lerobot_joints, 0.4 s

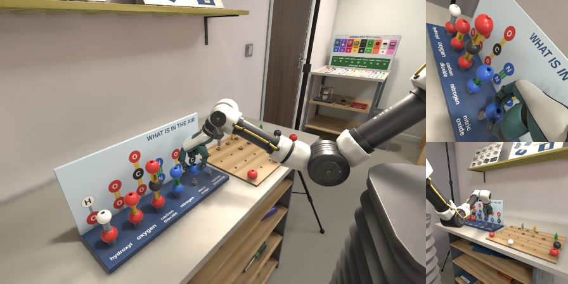R joints 34 -1 81 8 -79 -14, 610 -192 90, -1 0 -100, 96 26 -1, 29, tips 15 25 124, 24 70 125, 6 69 125, -10 42 56, -22 42 51. Torso joints 402. Base. Camera 338 391 520, 29 -84 -46, -95 -32 -2
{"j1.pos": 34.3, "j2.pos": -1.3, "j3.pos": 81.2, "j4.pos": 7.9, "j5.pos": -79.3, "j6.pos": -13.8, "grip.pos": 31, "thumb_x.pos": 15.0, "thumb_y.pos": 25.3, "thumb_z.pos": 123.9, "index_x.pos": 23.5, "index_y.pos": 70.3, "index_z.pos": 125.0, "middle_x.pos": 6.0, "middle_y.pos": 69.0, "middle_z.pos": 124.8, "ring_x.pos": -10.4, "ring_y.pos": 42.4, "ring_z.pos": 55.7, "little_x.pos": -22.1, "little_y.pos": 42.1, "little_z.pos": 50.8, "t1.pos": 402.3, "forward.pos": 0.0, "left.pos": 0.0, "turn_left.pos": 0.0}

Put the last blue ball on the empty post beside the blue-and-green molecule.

{"j1.pos": 34.5, "j2.pos": -2.1, "j3.pos": 80.4, "j4.pos": 6.9, "j5.pos": -78.3, "j6.pos": -13.8, "grip.pos": 15, "thumb_x.pos": 17.3, "thumb_y.pos": 54.3, "thumb_z.pos": 113.9, "index_x.pos": 21.6, "index_y.pos": 53.8, "index_z.pos": 120.2, "middle_x.pos": 5.7, "middle_y.pos": 54.5, "middle_z.pos": 119.6, "ring_x.pos": -10.6, "ring_y.pos": 42.6, "ring_z.pos": 55.5, "little_x.pos": -21.5, "little_y.pos": 41.7, "little_z.pos": 51.2, "t1.pos": 402.3, "forward.pos": 0.1, "left.pos": 0.2, "turn_left.pos": 0.0}
